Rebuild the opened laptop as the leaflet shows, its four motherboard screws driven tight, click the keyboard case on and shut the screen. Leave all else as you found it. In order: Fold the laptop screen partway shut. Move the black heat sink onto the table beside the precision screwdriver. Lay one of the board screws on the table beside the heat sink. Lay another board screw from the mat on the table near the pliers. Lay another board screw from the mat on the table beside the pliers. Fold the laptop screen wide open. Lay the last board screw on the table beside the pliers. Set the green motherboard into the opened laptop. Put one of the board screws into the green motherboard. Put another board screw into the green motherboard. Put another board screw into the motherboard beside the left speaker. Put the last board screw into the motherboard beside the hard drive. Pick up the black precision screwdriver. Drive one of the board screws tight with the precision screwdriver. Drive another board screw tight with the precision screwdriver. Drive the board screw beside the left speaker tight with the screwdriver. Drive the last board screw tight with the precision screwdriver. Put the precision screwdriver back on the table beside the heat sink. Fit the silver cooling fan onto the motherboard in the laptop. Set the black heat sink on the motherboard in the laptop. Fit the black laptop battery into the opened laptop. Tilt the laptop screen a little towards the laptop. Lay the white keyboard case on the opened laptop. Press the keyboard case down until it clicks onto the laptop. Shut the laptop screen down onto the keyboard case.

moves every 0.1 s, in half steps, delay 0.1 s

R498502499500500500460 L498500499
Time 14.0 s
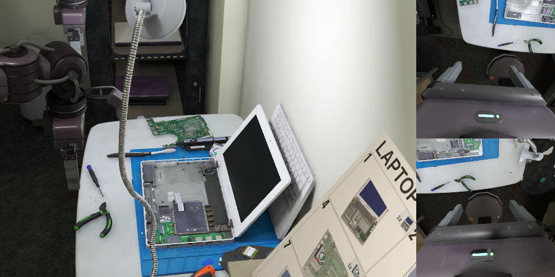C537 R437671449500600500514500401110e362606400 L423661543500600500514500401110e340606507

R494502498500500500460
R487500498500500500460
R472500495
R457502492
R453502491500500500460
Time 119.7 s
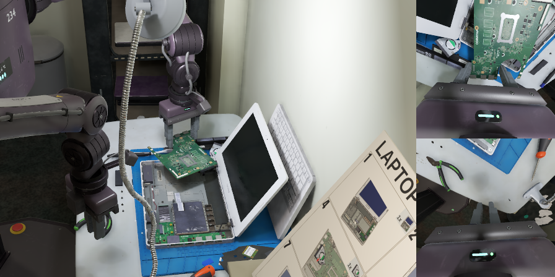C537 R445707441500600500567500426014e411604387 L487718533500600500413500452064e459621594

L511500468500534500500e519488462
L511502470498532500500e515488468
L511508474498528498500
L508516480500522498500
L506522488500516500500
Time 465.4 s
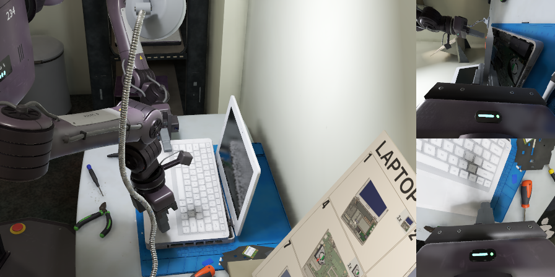C537 R479721458521598499553488416000e431622402 L478716518522515403498599515008e433641618

L500502502
R498502500
hold
hold
hold
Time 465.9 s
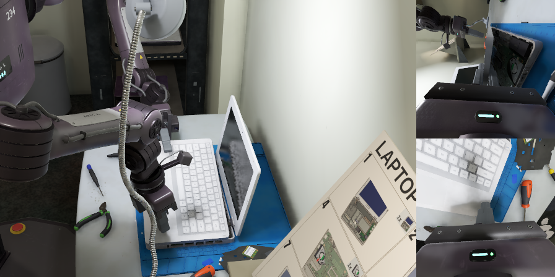C537 R479721458521598499553488416000e431622402 L478716518522515404498599515008e433641618

hold
L500504502
hold
hold
hold
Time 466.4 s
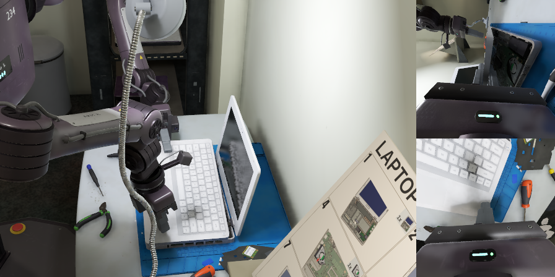C537 R479721458521598499553488416000e431622402 L478716518522515404498599515008e433641618

hold
hold
hold
L500496500498500498500
L500488500494500498500
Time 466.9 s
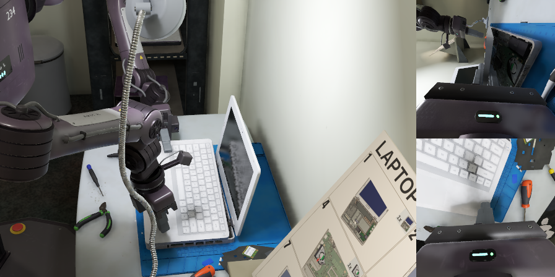C537 R479721458521598499553488416000e431622402 L478716518522515404498599515008e433641618

L500480498488500496500
R500500502 L500478498484500496500
L500484500486498498500
L500492502490498500500
L498502500
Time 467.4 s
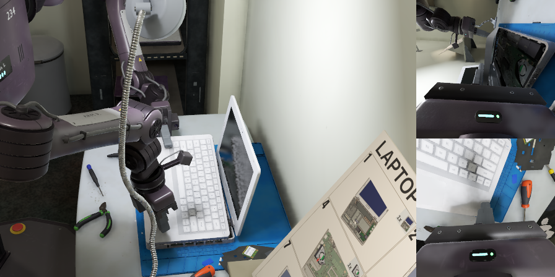C537 R479721458521598499553488416000e431622402 L478711518522506403500600506009e433643617

L498510500
L498514502500500498500
L500514504506500500500
L500516504512500500500
L500516504514500500500
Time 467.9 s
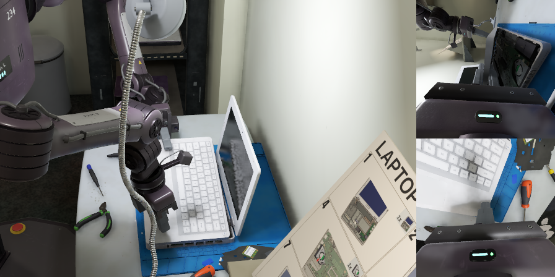C537 R479721458521598499553488416000e431622402 L478714518522507403500600507008e434644617

L500514504512500500500
L500508504510500500500
hold
hold
L498504502
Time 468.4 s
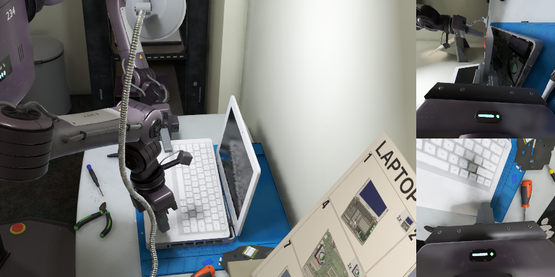C537 R479721458521598499553488416000e431622402 L478716518522516404498599516008e433641618

hold
hold
hold
R500510502
R500518502
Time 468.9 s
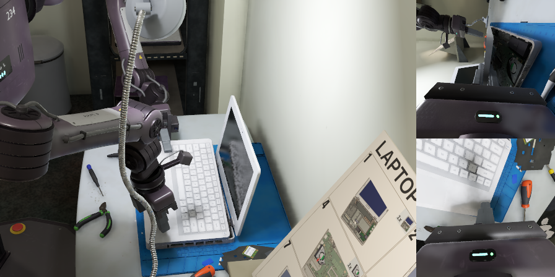C537 R479721458521598499553488416000e431622402 L478716519522515404498599515008e433641618

R498526502
R500528502
R500522500
R500512500 L500502500500500500510
R500512500 L500502500500500500507
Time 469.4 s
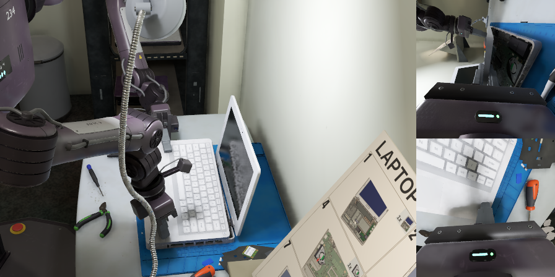C537 R479726458521598499553488416000e431625402 L478716519523516404498599516008e433641618

hold
hold
hold
hold
L502502502500500500514
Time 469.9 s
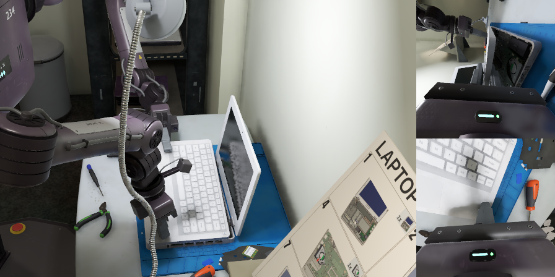C537 R479726458521598499553488416000e431625403 L478716519523516404498599516016e433641618

hold
hold
hold
L500502502500500498516
hold
